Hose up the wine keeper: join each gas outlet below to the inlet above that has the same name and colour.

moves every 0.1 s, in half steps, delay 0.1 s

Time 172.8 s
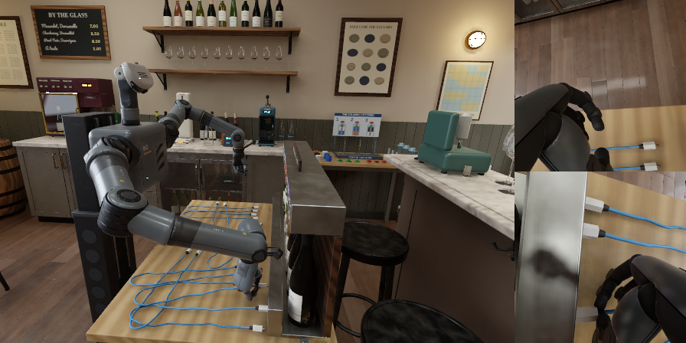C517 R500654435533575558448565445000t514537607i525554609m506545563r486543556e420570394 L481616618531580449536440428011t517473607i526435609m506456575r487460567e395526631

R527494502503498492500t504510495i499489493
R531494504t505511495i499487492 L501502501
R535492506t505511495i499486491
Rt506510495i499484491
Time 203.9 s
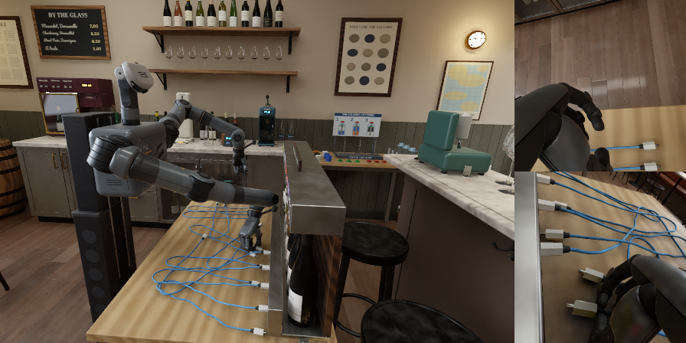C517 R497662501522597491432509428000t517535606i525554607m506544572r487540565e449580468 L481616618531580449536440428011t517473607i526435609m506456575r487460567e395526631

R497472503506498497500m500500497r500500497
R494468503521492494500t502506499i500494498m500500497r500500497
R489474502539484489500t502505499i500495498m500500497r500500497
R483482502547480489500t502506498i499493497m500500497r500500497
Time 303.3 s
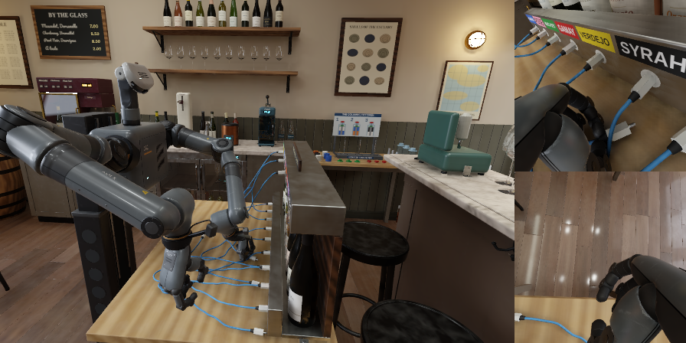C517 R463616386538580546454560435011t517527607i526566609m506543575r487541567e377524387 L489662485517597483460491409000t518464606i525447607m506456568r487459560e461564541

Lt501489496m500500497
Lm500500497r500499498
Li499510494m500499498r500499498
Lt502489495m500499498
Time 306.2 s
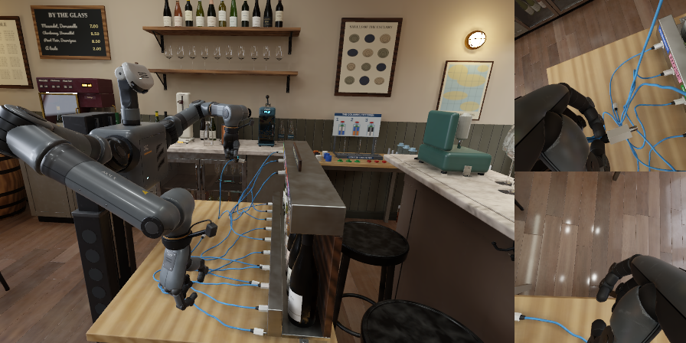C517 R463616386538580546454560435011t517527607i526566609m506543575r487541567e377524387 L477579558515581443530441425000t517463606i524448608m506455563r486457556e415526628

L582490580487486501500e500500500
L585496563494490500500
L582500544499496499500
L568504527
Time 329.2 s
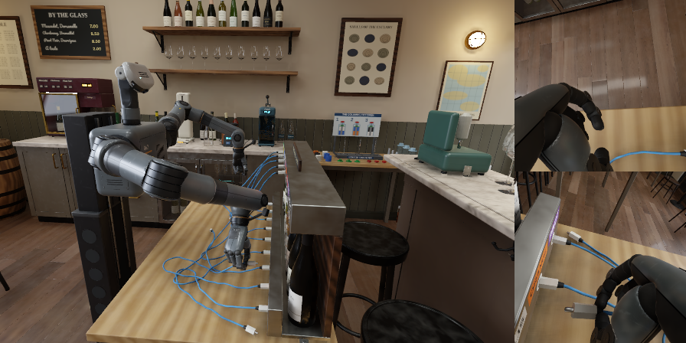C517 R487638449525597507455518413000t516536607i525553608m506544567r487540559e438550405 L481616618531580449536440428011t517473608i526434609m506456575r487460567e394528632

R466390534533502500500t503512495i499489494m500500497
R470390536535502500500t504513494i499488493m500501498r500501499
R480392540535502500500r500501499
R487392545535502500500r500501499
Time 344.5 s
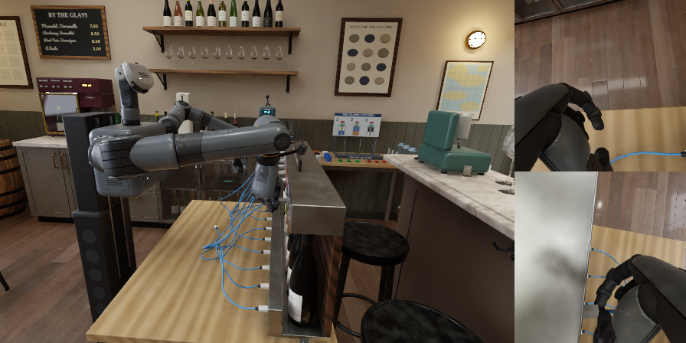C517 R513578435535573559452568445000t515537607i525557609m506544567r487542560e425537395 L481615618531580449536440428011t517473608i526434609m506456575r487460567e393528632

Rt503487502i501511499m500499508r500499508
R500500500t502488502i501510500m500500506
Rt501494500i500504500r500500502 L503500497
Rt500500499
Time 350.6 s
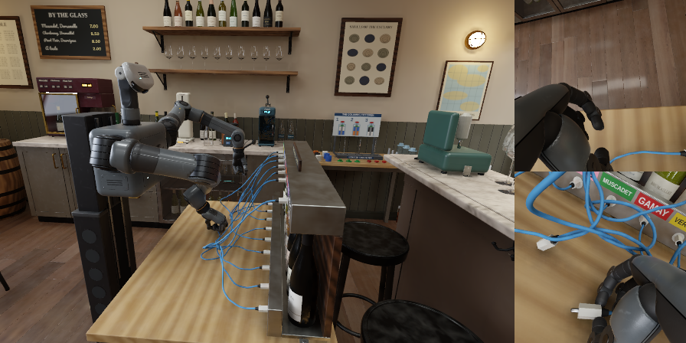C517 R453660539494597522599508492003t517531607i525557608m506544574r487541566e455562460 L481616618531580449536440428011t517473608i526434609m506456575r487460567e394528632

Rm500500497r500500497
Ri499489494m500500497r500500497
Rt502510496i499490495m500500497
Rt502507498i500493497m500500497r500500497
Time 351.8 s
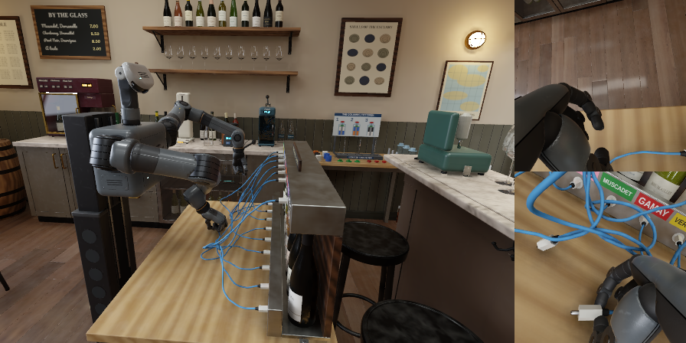C517 R453660539494597522599508492002t516532608i525557609m506544565r487541558e455562460 L481616618531580449536440428011t517473608i526434609m506456575r487460567e394528632

Ri501506500m500499508r500499506
Rt501497500m500500505r500500505
Rt500499500
hold
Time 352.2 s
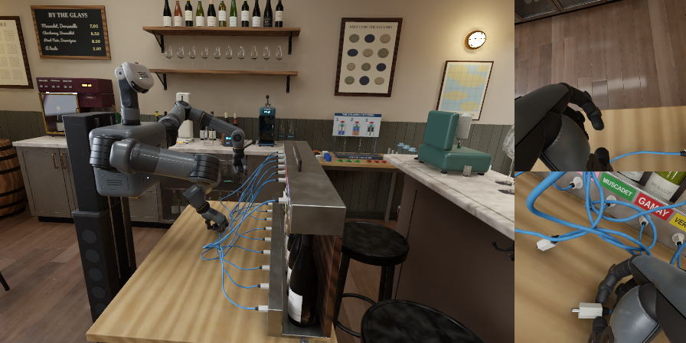C517 R453660539494597522599508492007t517529607i525563609m506543574r487540565e455562460 L481616618531580449536440428011t517473608i526434609m506456575r487460567e394528632

hold
R500500497i500499500
R500500494t500503500i500497500
R502500490t500505500i499495500
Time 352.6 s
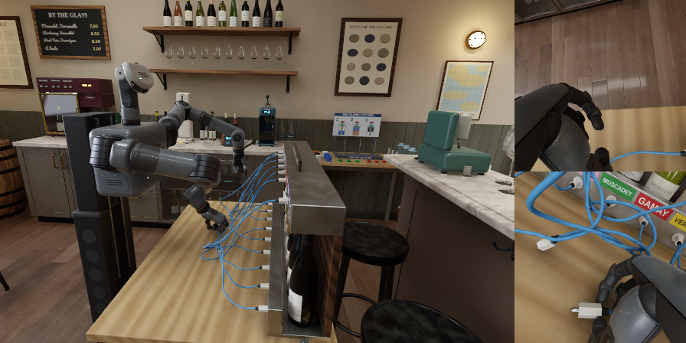C517 R453660539494597522599508492007t517529607i525563609m506544575r487540566e456562460 L481616618531580449536440428011t517473608i526434609m506456575r487460567e394528632

R502502490i499495500
Ri499495500
Rt500502500i499495500
Rt500502500i499495500
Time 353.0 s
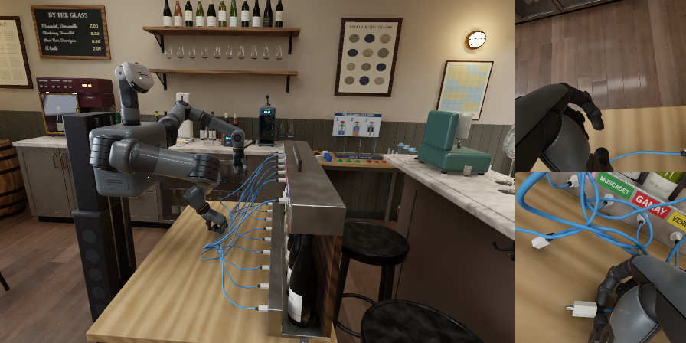C517 R454660537494597522599508492000t517534608i525557609m506544575r487540566e456562459 L481616618531580449536440428011t517473608i526434609m506456575r487460567e394528632

Rt500498500i500499499
Rt501504498i500494497m500500499r500500499
Rt501510495i499490494m500500497r500500497
Rt502514493i499487492
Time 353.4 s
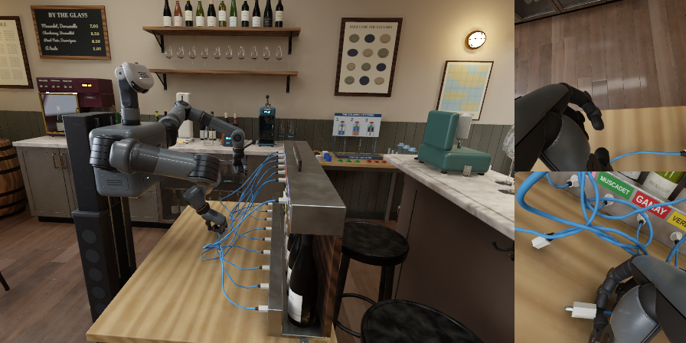C517 R454660537494597522599508492000t517535607i525554609m506544574r487541565e456562459 L481616618531580449536440428011t517473608i526434609m506456575r487460567e394528632

Rm500500497r500500497
Rm500500497r500500497
Rt504512495m500500497
R499490499m500500497r500500497
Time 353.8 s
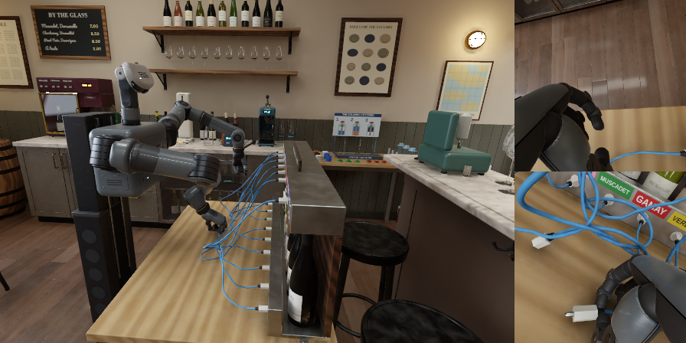C517 R454660537494597522599508492000t515536606i524553608m506544570r487541562e456562459 L481616618531580449536440428011t517473608i526434609m506456575r487460567e394528632

R497472497m500500497
R493450493i499488493m500500497r500500497
R485432487
R474420475499504501500m500500497r500501498
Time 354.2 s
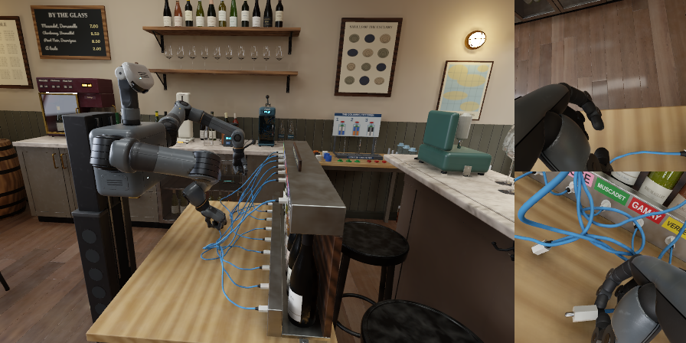C517 R452652536494597522599508492000t515536607i524553609m506544567r487541559e457555456 L481616618531580449536440428011t517473608i526434609m506456575r487460567e394528632

R466412458498512504500e503450459
R465410439497524508500e498456448
R470414424497536511500t504513494i499488492m500501499r500501499
R476420413498544515500
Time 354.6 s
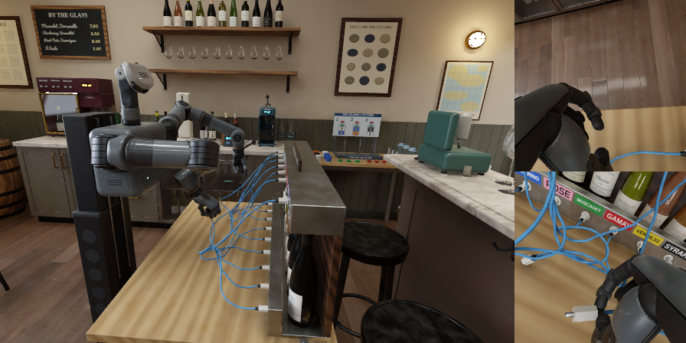C517 R445631524492597522596513476000t515536607i524553609m506544564r487542557e456545445 L481616618531580449536440428011t517473608i526434609m506456575r487460567e393528632

R479426407498548518500
R481430409498552518500
R484432412501552518500
R485436413504552519500
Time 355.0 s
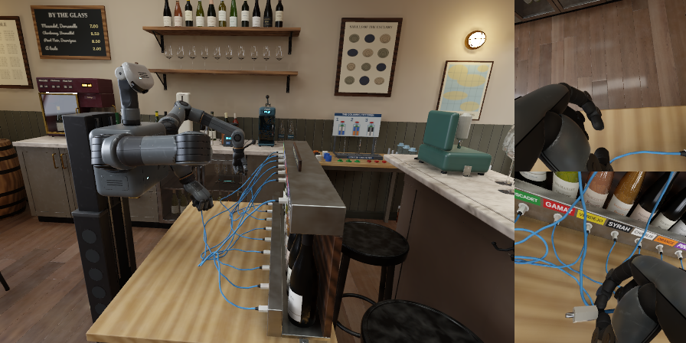C517 R441617507489596525581523447000t515536607i524553609m506545563r486542557e450538426 L481616618531580449536440428011t517473608i526434609m506456575r487460567e393528632

R486440415505554517500
R490444416506554519500
R496448416508554517500
R502450414509554516500
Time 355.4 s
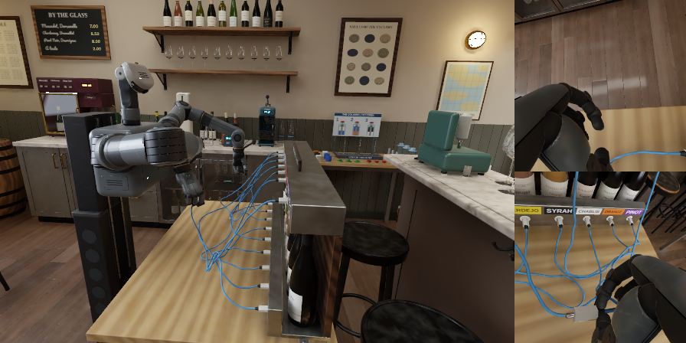C517 R439604489488593535552535422000t515536607i524553609m506545563r486542557e435532404 L481616618531580449536440428011t517473608i526434609m506456575r487460567e393528632

R509454413511554515500
R515458413512552513500
R519460412512552513500
R523460410514552512500
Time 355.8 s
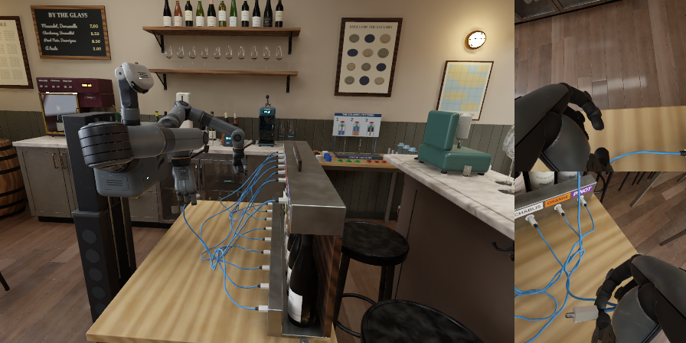C517 R441593470496589546514546413000t515536607i524553609m506545563r486542557e406529388 L481616618531580449536440428011t517473608i526434609m506456575r487460567e393528632

R527462409515552508500
R529460405514552506500
R532458399515552505500
R541462400517548503500
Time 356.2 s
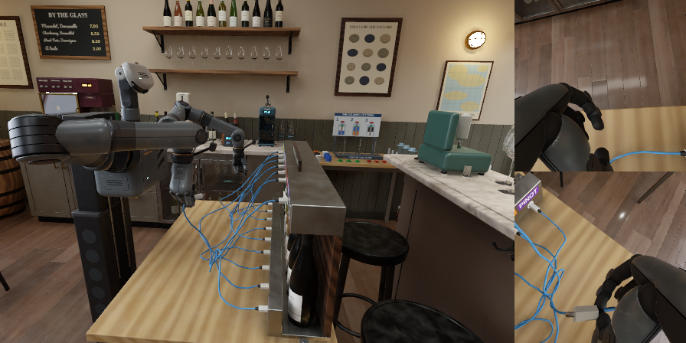C517 R448584450511583555477556420000t515536607i524553609m506545563r486542557e380526385 L481616618531580449536440428011t517473608i526434609m506456575r487460567e393528632

R553466402514544503500
R569472406510536502500
R580482412506524500500
R591490421503512500500
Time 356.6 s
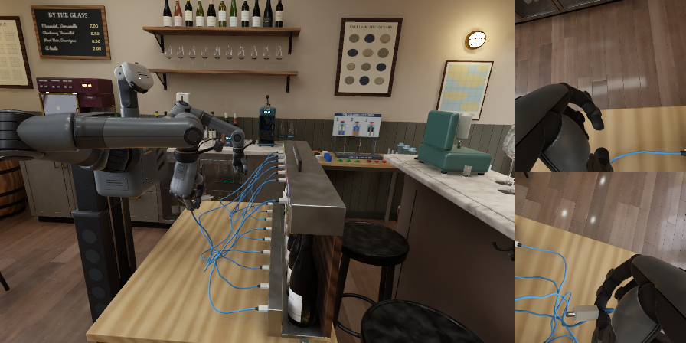C517 R463577426527577558454563438000t515536607i524553609m506545563r486542557e379526385 L481615618531580449536440428011t517473608i526434609m506456575r487460567e393528632

R599494433
R603498446499500499500e584514499
R596504460
R582506476
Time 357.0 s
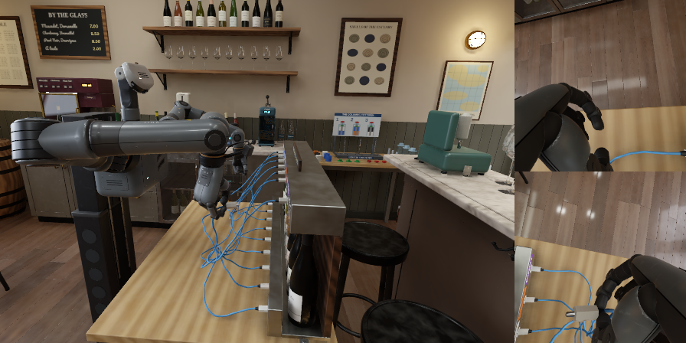C517 R482576414528576558452564439000t515536607i524553609m506545563r486542557e396529385 L481616618531580449536440428011t517473608i526434609m506456575r487460567e393528632

R564508490
R544504497
hold
hold
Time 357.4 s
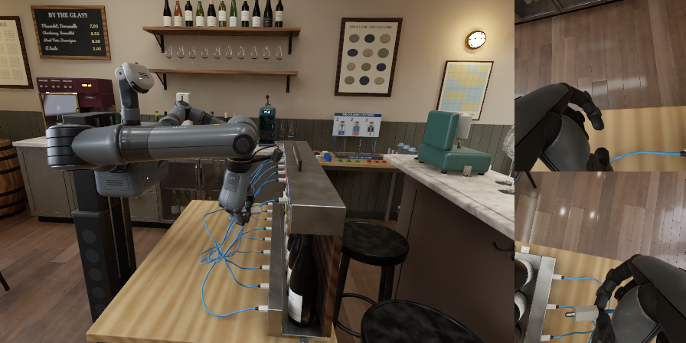C517 R494578412528577558452563439000t515536607i524553609m506545563r486542557e405531387 L481616618531580449536440428011t517473608i526434609m506456575r487460567e393528632

R499498501
hold
hold
hold
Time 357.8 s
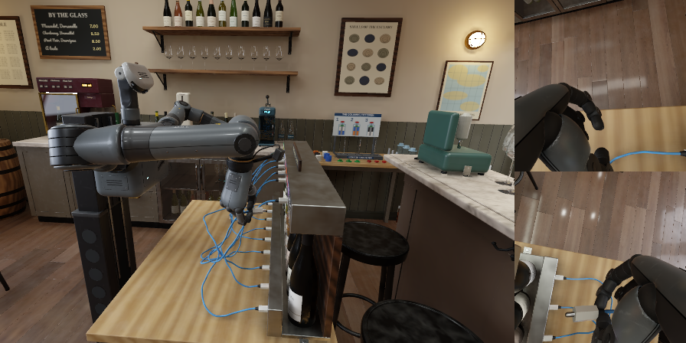C517 R494578412528577557453563439000t515536607i524553609m506545563r486542557e405531387 L481616618531580449536440428011t517473608i526434609m506456575r487460567e393528632

R520502498503502500500
R540506496503506500500
R551508493503508503500
R554508494503506503500
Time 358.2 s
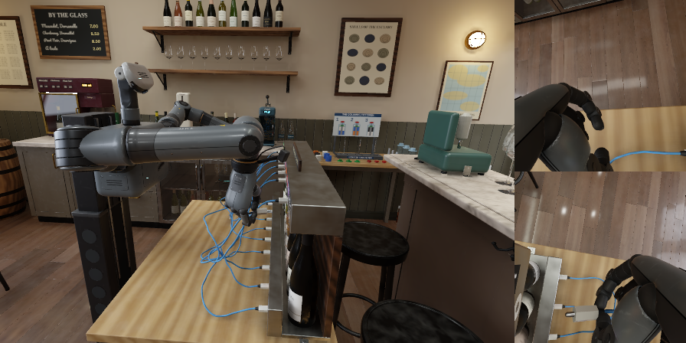C517 R501579411530576558450564442000t515536607i524553609m506545563r486542557e412532389 L481615618531580449536440428011t517473608i526434609m506456575r487460567e393528632

R545506496503506500500
R530504497
R519500496500502500500
R514498498501502499500
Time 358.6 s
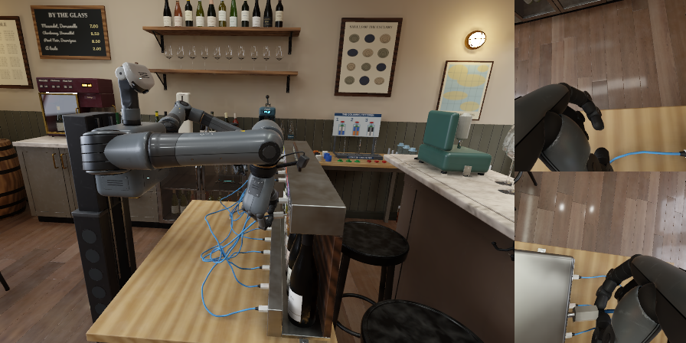C517 R508580410530575558448564444000t515536607i524553609m506545563r486542557e419534392 L481616618531580449536440428011t517473608i526434609m506456575r487460567e393528632

R514496501500502494500
R518494502502500490500
R521494502502500490500
R527496505 L501502501
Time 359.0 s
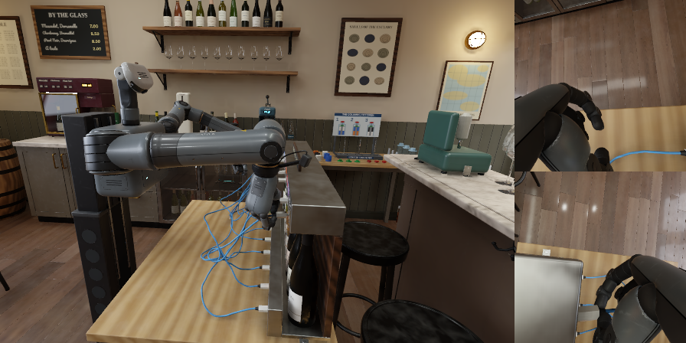C517 R510579410534573559450567445000t514538606i525554609m506545563r486542557e419535392 L481615618531580449536440428011t517473608i526434609m506456575r487460567e394528632

R529498508 L503502503
R531498510
R531498510500498497500
L508506503
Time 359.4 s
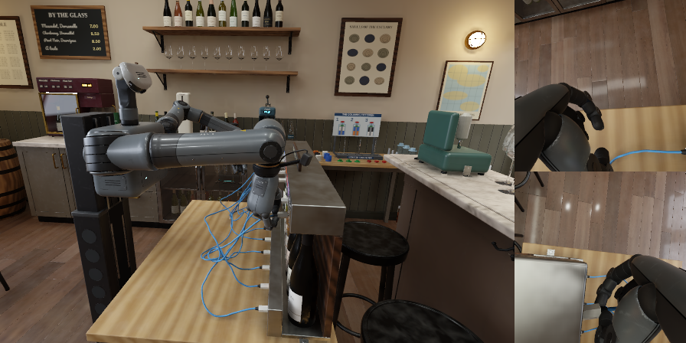C517 R512578410536573559451568446000t514540606i525556610m506545563r486542557e421535393 L480615617531580449536440428011t517473608i526434609m506456575r487460567e393528632

hold
hold
hold
hold
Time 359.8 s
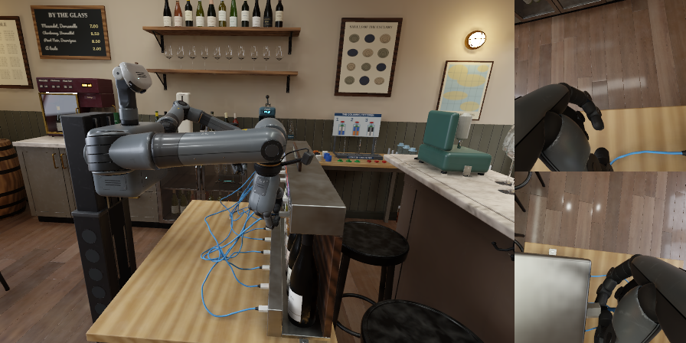C517 R512578411536573558451568445000t514540605i525556610m506545563r486542557e421535393 L480615618531580449536440428011t517473608i526434609m506456575r487460567e393528632

hold
hold
R510502502 L501510483504488507500
R497500500t505509496i499484491 L493516466507474513500
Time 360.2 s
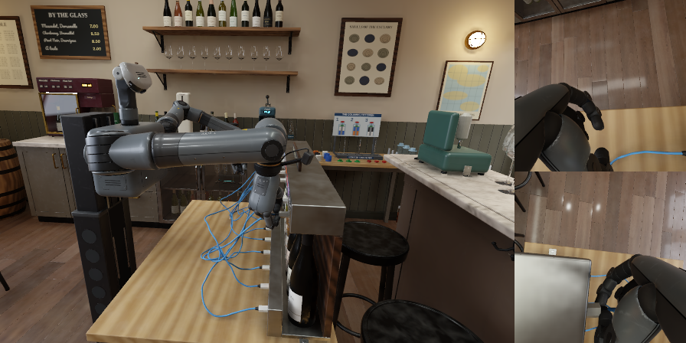C517 R512578411536573558451568445000t514540605i525556610m506545563r486542557e420535392 L480615618532580450537441428011t517473608i526434609m506456575r487460567e394528632

R497500500t504504498i499490494m500499502r500500502 L485518454509462519500
R499500499t503495500i500501498m500500506r500498506 L478518450510456523500
Rt503489502i501509499m500498509r500498507 L476518448510454526500
R499498499500500500500t502488503i501511500m500499508r500499506 L479518451508452526500
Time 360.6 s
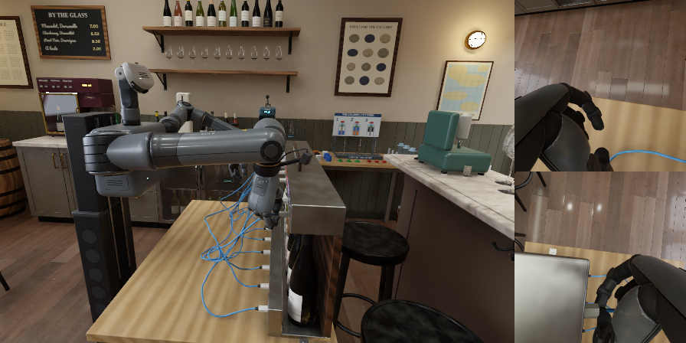C517 R511578411535573559452568445000t516535606i525558608m506544569r487541562e419534392 L474619607531589467568455442011t517473608i526434609m506456575r487460567e401530632

R488488490t502489503i501510501m500500506r500500505 L483516453505452528500
R472480479t501496500i501504500r500500503 L483516453502452528500e557514491
R446476477t500500499i500500499 L482518454499452528500e554512488
R421478480i500499500 L485518457496452528500
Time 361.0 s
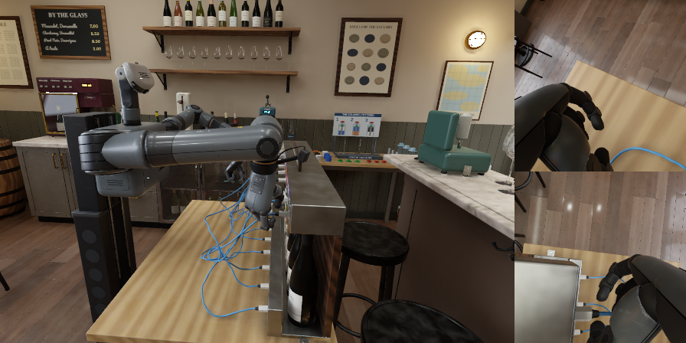C517 R507575408536573559452568445013t518525608i526567609m506544575r487540566e412533389 L471623599522595478590471466011t517473608i526434609m506456575r487460567e413533630

R399484485497500500500 L487520457490452528500
R383494491494500500500 L489524456488452528500
R378504495493498498500 L492528456485454525500
R381518493492498500500 L495530456484454523500
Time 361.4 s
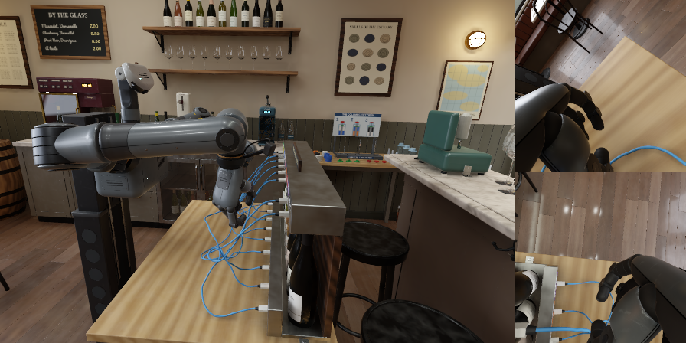C517 R485573404537574556452567443012t517526608i526566609m506544575r487540566e388528385 L468628589509597478600491502011t517473608i526434609m506456575r487460567e422538628

R399548479492500500500 L499534452479454522500
R425578466492500500500 L503540448478456518500
R458598457492500500500 L508546444480462513500
R482610454492500500500 L512552440484470509500
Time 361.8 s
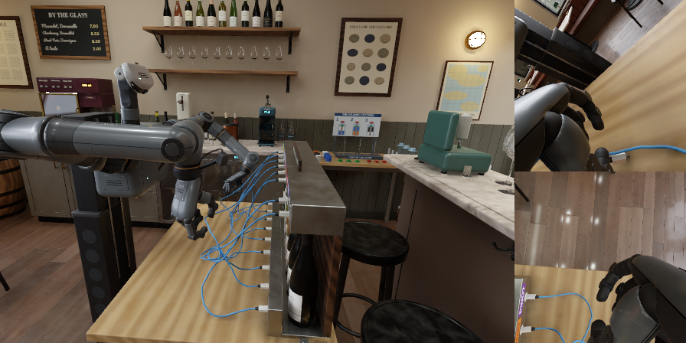C517 R465585399538577551453563438012t517526608i526566609m506544575r487540566e370524387 L468636577503594466593510535011t517473608i526434609m506456575r487460567e427545627

R493612454494500500500 L512546445490484504500
R495606456494500500500 L510534458
R493590460 L504518477
R494570470496500498500 L499506493
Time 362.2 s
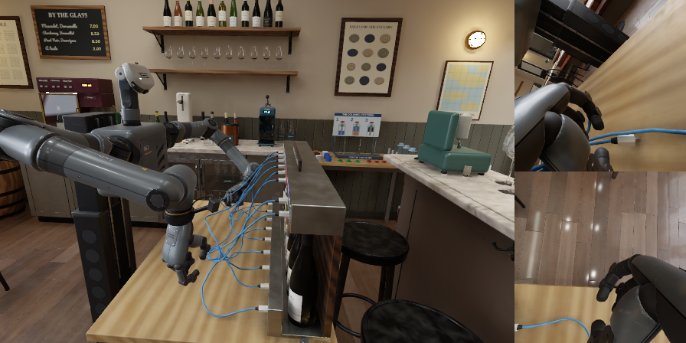C517 R464609389538580547453561436012t517526608i526566609m506544575r487540566e373526386 L470644567503592461588515544011t517473608i526434609m506456575r487460567e431551625

R496538481
hold
hold
hold
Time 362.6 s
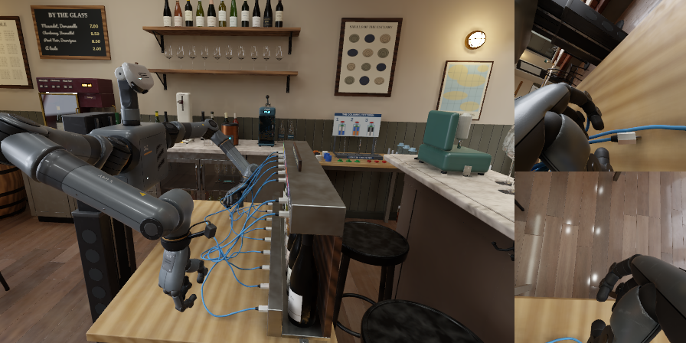C517 R463616385538580546454560435012t517526608i526566609m506544575r487540566e375527385 L470645566504592461589515544011t517473608i526434609m506456575r487460567e431551625

hold
hold
hold
L499500501
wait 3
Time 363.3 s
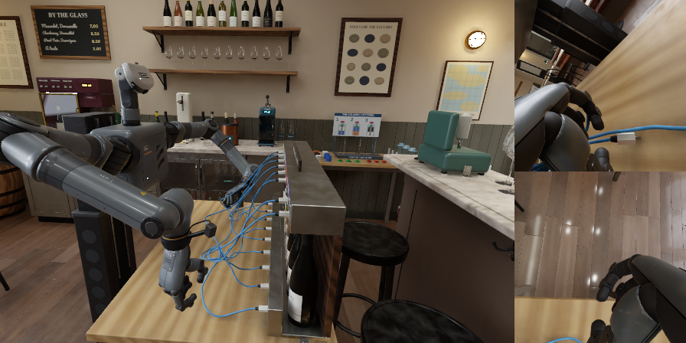C517 R463616385539580546454560435012t517526608i526566609m506544575r487540566e375527386 L470645567504592461589515544011t517473608i526434609m506456575r487460567e431551625

L497512500500498500500t500496500i500505500
L493526501500494500500
L494528500
L499522496t500498499i500502499m500500499r500500499
